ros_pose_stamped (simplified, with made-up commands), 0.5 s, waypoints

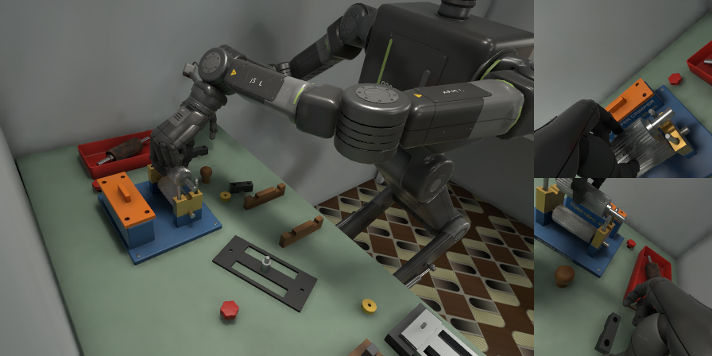R 454 -293 55, -1 8 -100, 99 15 0, 48, tips 15 4 124, 15 90 125, 6 44 74, -10 40 66, -21 39 60. L 576 -101 116, -1 5 -100, -99 -17 0, 20, tips 16 -23 124, 14 -69 125, 6 -45 63, -10 -43 56, -22 -42 51. Base. Camera 725 467 544, -45 -66 -60, -87 47 14
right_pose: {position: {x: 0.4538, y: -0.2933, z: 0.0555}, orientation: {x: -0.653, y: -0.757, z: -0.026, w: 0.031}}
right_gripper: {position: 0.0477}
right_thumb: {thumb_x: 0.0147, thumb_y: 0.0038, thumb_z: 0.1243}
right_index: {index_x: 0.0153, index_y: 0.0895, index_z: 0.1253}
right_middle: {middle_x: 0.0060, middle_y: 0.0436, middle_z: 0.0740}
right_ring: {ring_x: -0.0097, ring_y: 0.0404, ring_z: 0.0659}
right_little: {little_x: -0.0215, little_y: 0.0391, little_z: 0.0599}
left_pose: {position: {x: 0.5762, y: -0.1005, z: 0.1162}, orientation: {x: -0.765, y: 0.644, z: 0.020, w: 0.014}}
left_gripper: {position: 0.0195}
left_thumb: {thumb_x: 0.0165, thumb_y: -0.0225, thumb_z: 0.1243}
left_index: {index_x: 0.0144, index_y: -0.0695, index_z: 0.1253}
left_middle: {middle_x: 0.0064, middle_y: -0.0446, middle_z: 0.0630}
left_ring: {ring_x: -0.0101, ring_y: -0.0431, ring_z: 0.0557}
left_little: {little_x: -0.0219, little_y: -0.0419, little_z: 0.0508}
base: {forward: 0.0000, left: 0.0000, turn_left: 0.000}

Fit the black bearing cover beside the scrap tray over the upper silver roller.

right_pose: {position: {x: 0.4544, y: -0.2947, z: 0.0428}, orientation: {x: -0.653, y: -0.757, z: -0.026, w: 0.031}}
right_gripper: {position: 0.0476}
right_thumb: {thumb_x: 0.0147, thumb_y: 0.0033, thumb_z: 0.1243}
right_index: {index_x: 0.0153, index_y: 0.0900, index_z: 0.1252}
right_middle: {middle_x: 0.0058, middle_y: 0.0440, middle_z: 0.0738}
right_ring: {ring_x: -0.0097, ring_y: 0.0404, ring_z: 0.0655}
right_little: {little_x: -0.0213, little_y: 0.0390, little_z: 0.0595}
left_pose: {position: {x: 0.5751, y: -0.0976, z: 0.1105}, orientation: {x: -0.750, y: 0.658, z: 0.051, w: 0.039}}
left_gripper: {position: 0.0042}
left_thumb: {thumb_x: 0.0165, thumb_y: -0.0505, thumb_z: 0.1153}
left_index: {index_x: 0.0192, index_y: -0.0415, index_z: 0.1153}
left_middle: {middle_x: 0.0064, middle_y: -0.0446, middle_z: 0.0629}
left_ring: {ring_x: -0.0102, ring_y: -0.0434, ring_z: 0.0555}
left_little: {little_x: -0.0213, little_y: -0.0414, little_z: 0.0512}
